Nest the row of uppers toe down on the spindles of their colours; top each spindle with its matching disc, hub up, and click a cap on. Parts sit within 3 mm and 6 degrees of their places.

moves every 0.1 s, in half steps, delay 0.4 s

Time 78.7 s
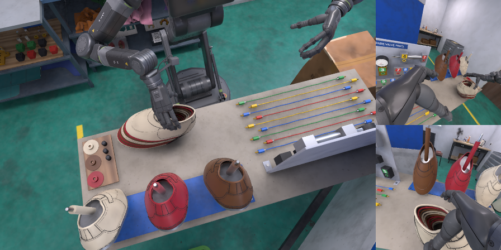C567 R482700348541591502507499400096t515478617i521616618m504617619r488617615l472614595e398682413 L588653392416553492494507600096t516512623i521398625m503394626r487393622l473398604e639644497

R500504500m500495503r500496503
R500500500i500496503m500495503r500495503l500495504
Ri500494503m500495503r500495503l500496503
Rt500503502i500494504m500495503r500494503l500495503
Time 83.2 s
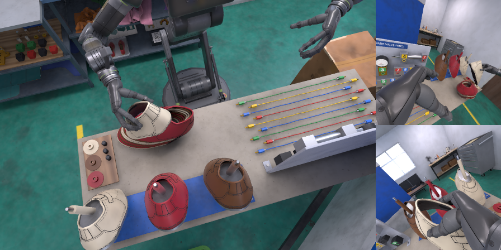C567 R453660327585535461458500409075t515503626i520592628m504596626r488599622l472606601e395687428 L588653393416553492494507600096t516512623i521398625m503394626r487393622l473398604e639644497

R419446406491548504500t502516500i500495500e522478424
R418446404492550507500e529474419
R423452404491550509500t502516500i500495500m500498500r499497500e542474416
R426458401493550510500e551470411
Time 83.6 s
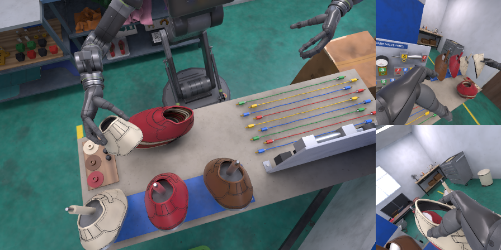C567 R435649308569530434432497427074t514504626i520591628m504594626r488597622l472606601e399686416 L588653392416553492494507600096t516512623i521398625m503394626r487393622l473398604e639644497

R441474404498544508500
R461492412504534506500t501516499i501496499r500497501
R481514417510526503500
R501538418514520498500t500516499i501494499
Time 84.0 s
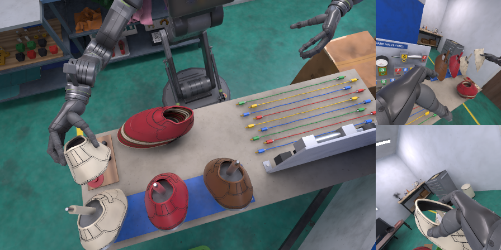C567 R418640288543528414412490453072t515505626i520590628m504593626r487595622l472606601e406680400 L588653392416553492494507600096t516512623i521398625m503394626r487393622l473398604e640644497

R511564419520516496500t500516498i500491499m500495499r501497500
R520586423526512497500i500489499m500494499
R520594436528510498500t500516498i500489499m500493499
R519586453522506500500t500519498i500487500m500492500r500497500e539476470
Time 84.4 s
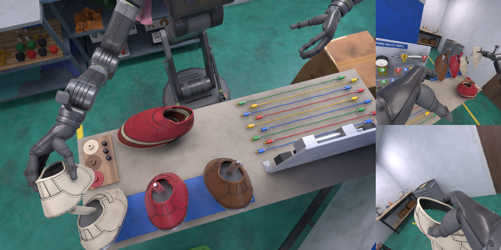C567 R412642271526533409405492470069t516508626i521591627m504594626r487596622l472606601e418675386 L588653392416553492494507600096t516512623i521398625m503394626r487393622l473398604e640644497

R512572472513504500500t501520497i500486499m500491499r500497500e522488487
R504560488506502501500t501521497
R502554496t501521497i500486499m500491499r500497500
R499548497
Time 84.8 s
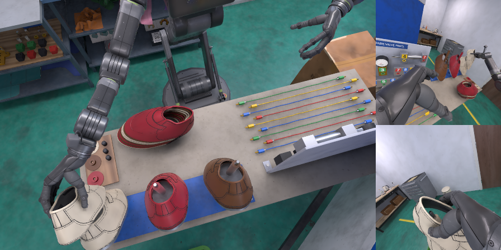C567 R416660257521547414403498476067t515509625i521589626m504592625r488595622l472606601e429669378 L588654392416553492494507600096t516512623i521398625m503394626r487393622l473398604e640644497

R500546496t499521497r500497500
R499548497500500500500
R501554498
R499554497498502499500t495523497m499493500
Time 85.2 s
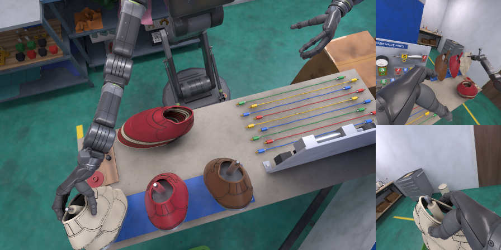C567 R417670256520550415403499476064t517509624i521587625m504590625r488592622l472606601e430670378 L588653392416553492494507600096t516512623i521398625m503394626r487393622l473398604e639644497

R499550497
R499542497i499487500r500496501
R500542496501500498500
R498540495t495528498i499487500m500489500r500495501
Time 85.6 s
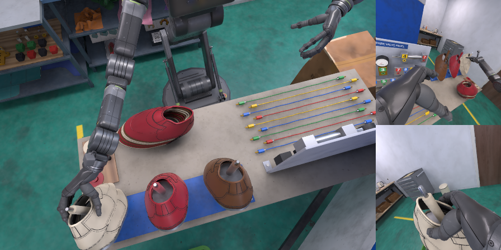C567 R417678255520548414403498476071t517504624i522589625m505592625r488595621l472606601e432673379 L588653393416553492494507600096t516512623i521398625m503394626r487393622l473398604e640644497

R496534494t497515500i499492500m500494500r500496501
R498530495t500502500i500499500m500498500r500498500
Rt500502500i500499500m500499500r500499500l500501499
Rt499502500i500499500m500499500r500499500l500502499
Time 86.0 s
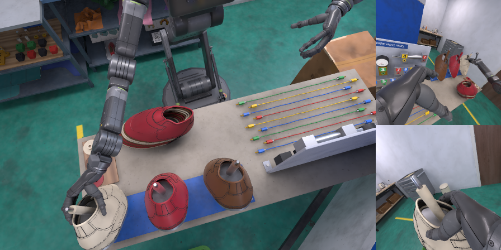C567 R417682255520545413403497476078t518500624i522591625m505596625r488599621l472606601e432675380 L588653393416553491494507600096t516512623i521398625m503394626r487393622l473398604e640644497

Rt499503500i500499500m499500500r499500500l500503498
R498506499t499503500i500501500m499501500r500501500l500503498
Rt498497500i499506500m499506500r499506501l500505496
Rt497492499i498511499m499513499r499512498l499511491
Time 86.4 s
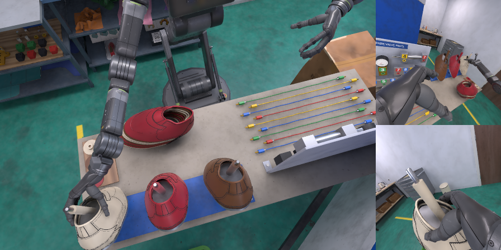C567 R417685254520546414403498476086t519495624i523594625m505598625r488601621l472607600e432675379 L588653392416553492495507600096t516512623i521398625m503394626r487393622l473398604e639644497

Rt496486496i498516496m499519494r499517493l498514487
Rt496482491i499516493m499516491r500515491
Rt495485490i500510494m500508494r500507494
Rt499494496i500505497m500501499r500501498l499504495
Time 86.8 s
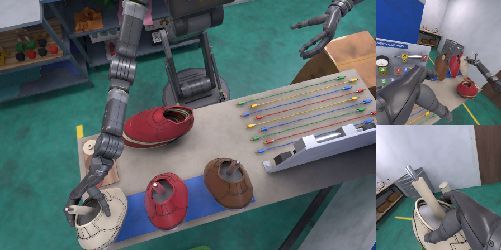C567 R417686254520547414403498476096t518490623i522601625m504605625r488608621l472612597e433675379 L588654392416553492494507600096t516512623i521398625m503394626r487393622l473398604e640644497

Rt501502501i500501499m500497502r500497501l499504495
R502496510504500502500t504504502r500497503
R507490539516498512500t503504502r500497502l499502498
R517486573530494524500t501502501l500501500
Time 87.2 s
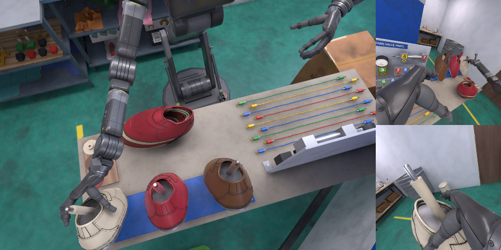C567 R417686254520547414403499477096t512472615i521616618m504619617r487621613l471621588e433674379 L588653392416553492494507600096t516512623i521398625m503394626r487393622l473398604e639644497

R540488607541482529500t501501500l500499501e444538550
R564494628547470526500l501497503e437532556
R583504630547456521500l501497504e437526554
R593510627541448516500l501496504e445518548
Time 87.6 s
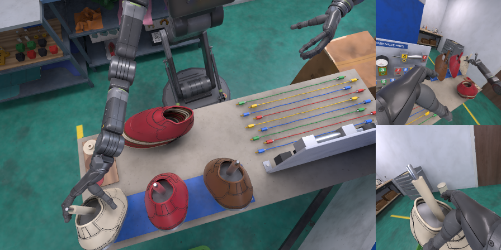C567 R418685261517557419403494475096t516477617i521616618m504617619r487617615l470623586e430678383 L588654392416553492495507600096t516512623i521398625m503394626r487393622l473398604e639644497

R597514624537442512500l501496504
R599514625531438509500l501496504
R597516624527436509500l500497503
R596516626521432508500l500497503
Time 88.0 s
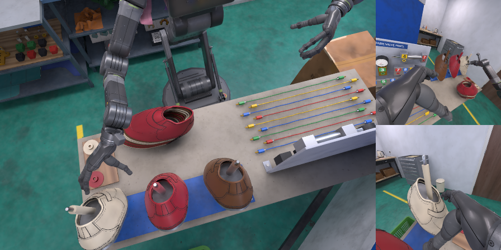C567 R433686286524580445414490449096t517477617i521616618m504617619r487617615l471620590e418684393 L588654392416553492495507600096t516512623i521398625m503394626r487393622l473398604e639644497

R598518627517430506500e458502544
R598518627512430504500t499500500
R596518626507430504500
R591516623504432502500t498500500
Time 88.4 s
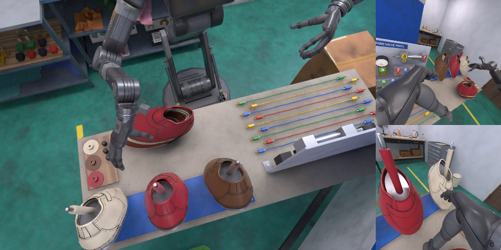C567 R453690311535589472443497418096t517477617i521616618m504617619r487617615l472615594e410686402 L588653392416553492495507600096t516512623i521398625m503394626r487393622l473398604e639644497

R578514608502442501500
R561510584500454500500
R534506548500474500500
hold
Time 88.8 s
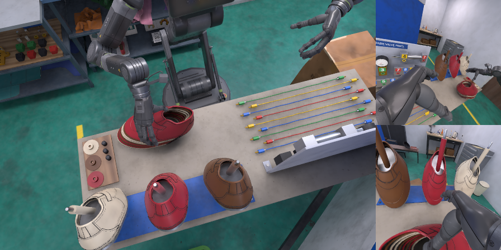C567 R472694336540592495486500401096t516478617i521616618m504617619r487617615l472614595e404687410 L588653392416553492495507600096t516512623i521398625m503394626r487393622l473398604e639644497

R502500501501498498500
hold
hold
R500516500
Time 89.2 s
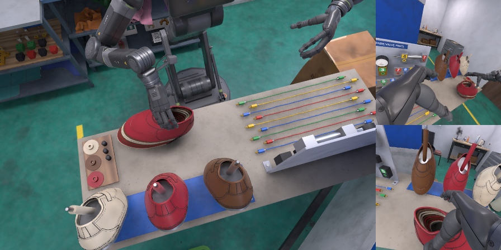C567 R480695348539592502507500400096t515478617i521616618m504617619r487617615l472614595e402687413 L588653393416553492494507600096t516512623i521398625m503394626r487393622l473398604e639644497

R504542500
R506562501
R507564499
R504552500
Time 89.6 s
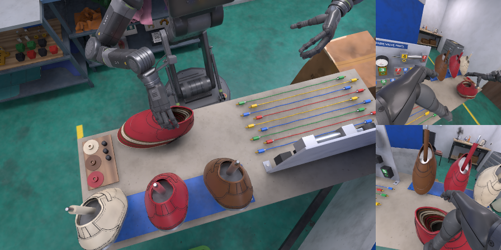C567 R480695348540592503507500400096t515478617i521616618m504617619r487617615l472614595e402687413 L588653392416553492494507600096t516512623i521398625m503394626r487393622l473398604e639644497

R503536499l500499501
R502520501t500504503i500496503m500495503r500496503l500495504
R500508500
Ri500495503m500495503r500496503l500496503
